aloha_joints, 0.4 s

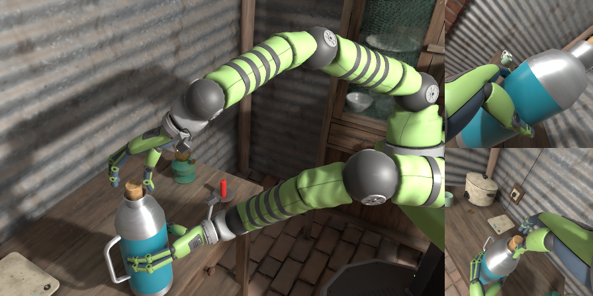R joints -10 62 29 49 -82 62 65, 871 -42 359, 11 -4 -99, 94 -31 11, 66, tips 15 34 146, 23 114 143, 6 115 144. L joints -16 83 5 66 31 -61 45, 902 -63 165, 86 -48 -17, -48 -88 0, 110, tips 15 13 145, 23 -112 142, 7 -113 143. Torso joints 525. Camera 844 605 899, -18 -80 -58, -97 22 -1
[-0.274, 1.452, 0.080, 1.158, 0.549, -1.063, 0.779, 0.93, 0.015, 0.013, 0.145, 0.023, -0.112, 0.142, 0.007, -0.113, 0.143, -0.178, 1.079, 0.510, 0.860, -1.440, 1.088, 1.140, 0.55, 0.015, 0.034, 0.146, 0.023, 0.114, 0.143, 0.006, 0.115, 0.144, 0.525]

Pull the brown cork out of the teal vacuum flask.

[-0.276, 1.453, 0.079, 1.159, 0.547, -1.067, 0.781, 0.81, 0.018, -0.038, 0.146, 0.021, -0.067, 0.143, 0.006, -0.085, 0.143, -0.173, 1.085, 0.500, 0.876, -1.446, 1.072, 1.160, 0.56, 0.015, 0.033, 0.146, 0.023, 0.114, 0.143, 0.006, 0.114, 0.144, 0.525]
